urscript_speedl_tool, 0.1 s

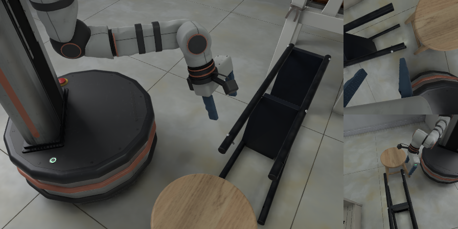R 105 518 484, 29 94 -19, -58 2 -81, 96. Camera 912, -1 73 68, 100 1 0

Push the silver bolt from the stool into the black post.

speedl(in_tool([0.000, 0.001, -0.010, 0.00, 0.00, 0.00]), a=5)
rq_move(0)
